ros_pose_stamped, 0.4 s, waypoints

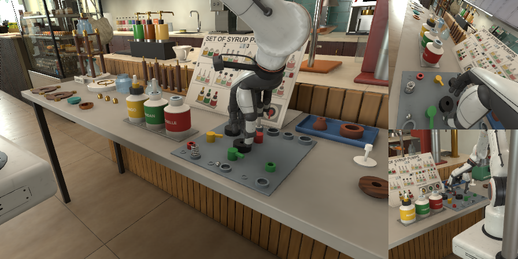R 576 -317 51, 0 0 -100, 74 67 0, 57, tips 21 27 177, 34 105 178, 9 106 178, -14 57 94, -30 55 84. Base. Camera 19 -576 338, 73 55 -41, 59 -81 -4
pose: {position: {x: 0.5756, y: -0.3170, z: 0.0510}, orientation: {x: -0.407, y: -0.913, z: 0.000, w: 0.003}}
gripper: {position: 0.0572}
thumb: {thumb_x: 0.0213, thumb_y: 0.0269, thumb_z: 0.1768}
index: {index_x: 0.0340, index_y: 0.1053, index_z: 0.1783}
middle: {middle_x: 0.0089, middle_y: 0.1056, middle_z: 0.1783}
ring: {ring_x: -0.0140, ring_y: 0.0575, ring_z: 0.0936}
little: {little_x: -0.0301, little_y: 0.0553, little_z: 0.0845}
base: {forward: 0.0000, left: 0.0000, turn_left: 0.000}

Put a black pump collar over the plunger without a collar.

pose: {position: {x: 0.5762, y: -0.3145, z: 0.0236}, orientation: {x: -0.403, y: -0.915, z: -0.002, w: -0.003}}
gripper: {position: 0.0571}
thumb: {thumb_x: 0.0213, thumb_y: 0.0275, thumb_z: 0.1768}
ring: {ring_x: -0.0141, ring_y: 0.0575, ring_z: 0.0932}
little: {little_x: -0.0305, little_y: 0.0557, little_z: 0.0843}
